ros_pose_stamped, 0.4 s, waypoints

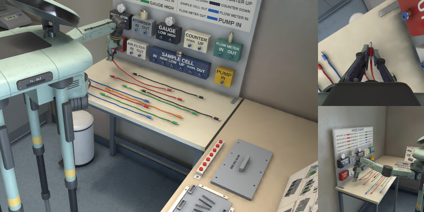R 746 403 87, 4 29 -96, 97 -23 -2, 11. Base. Camera -428 -1108 984, 62 57 -54, 71 -70 8
pose: {position: {x: 0.7456, y: 0.4032, z: 0.0866}, orientation: {x: -0.776, y: -0.613, z: -0.108, w: 0.102}}
gripper: {position: 0.0114}
base: {forward: 0.0000, left: 0.0000, turn_left: 0.000}

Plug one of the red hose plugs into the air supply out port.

pose: {position: {x: 0.7467, y: 0.4131, z: 0.0952}, orientation: {x: -0.859, y: -0.491, z: -0.117, w: 0.092}}
gripper: {position: 0.0000}
